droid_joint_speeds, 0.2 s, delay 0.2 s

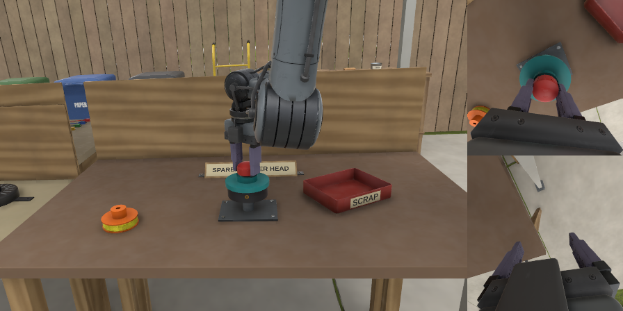R joints -20 3 -6 115 11 -95 -4, 316 -233 130, 0 0 -100, 0 -100 0, 94. L joints -11 5 14 103 59 -98 82, 308 421 125, -1 0 -100, -45 -90 0, 46. Torso joints 667. Base. Camera -546 221 467, 91 25 -33, 24 -97 -5

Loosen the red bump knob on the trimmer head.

[0.00, 0.00, -0.01, 0.01, 0.00, -0.01, 0.00, 0.00, -0.01, 0.01, 0.00, 0.02, -0.09, -0.03, 2.19, 0.61, -0.004, 0.000, 0.000, 0.00]
